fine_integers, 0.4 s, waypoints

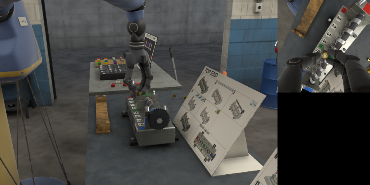R 671 -302 183, 1 0 -100, 84 54 1, 18, tips 0 -21 177, 15 19 178, -15 19 178. Base. Camera 561 -1335 513, 10 94 -31, 99 -11 -2
67122,-30179,18315,15026,27509,100,1753,0,-2064,17658,1517,1939,17825,-1517,1939,17778,0,0,0

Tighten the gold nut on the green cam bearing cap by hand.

67340,-30279,18334,3026,31161,153,1742,0,-2040,17601,1517,1926,17835,-1517,1952,17773,-5,4,-1
